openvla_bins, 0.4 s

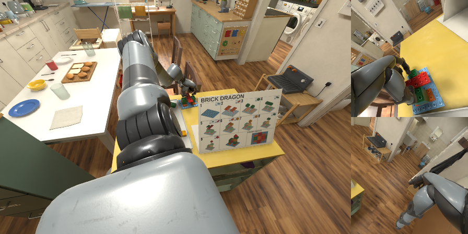R 547 70 194, 0 66 75, 95 -25 21, 96, tips 17 -13 122, 29 106 123, 6 107 125, -18 107 121. L 92 -149 899, 0 66 75, -90 32 -28, 20, tips 17 -21 107, 26 -71 109, 6 -44 75, -13 -40 67. Base. Head 71 49. Camera 1512, 0 -66 -75

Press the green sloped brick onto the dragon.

128 128 128 128 128 128 255 128 128 128 128 128 128 128 128 128 128 128 128 128 123 122 128 128 128 52 128 128 128 128 128 128 128 128 128 128 128 128 128 128 128 128 128
